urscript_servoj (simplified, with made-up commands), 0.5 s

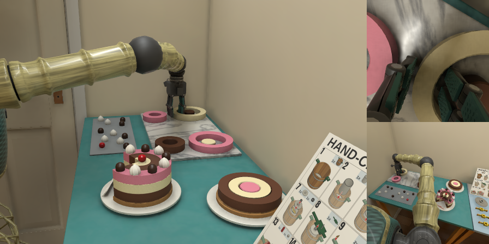R joints 101 9 68 62 110 78 -31, 916 66 28, -1 1 -100, 98 -17 -1, 43. Torso joints 593. Camera 105 -1199 481, 53 79 -32, 83 -55 2
servoj([1.7552, 0.1556, 1.1893, 1.0838, 1.9143, 1.3562, -0.5434])
rq_move(157)
set_torso([0.593])

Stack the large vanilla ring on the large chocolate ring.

servoj([1.7596, 0.1564, 1.1913, 1.0835, 1.9168, 1.3610, -0.5446])
rq_move(192)
